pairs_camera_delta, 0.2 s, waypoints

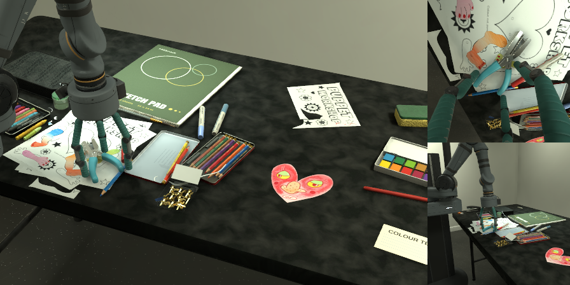R -241 43 1443, 6 82 57, -20 -54 81, 94. Base. Camera 873, 3 -83 -56

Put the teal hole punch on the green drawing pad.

position x=+0 y=+0 z=+0 grip=-36 | base forward=+0 left=+0 turn_left=+0.0
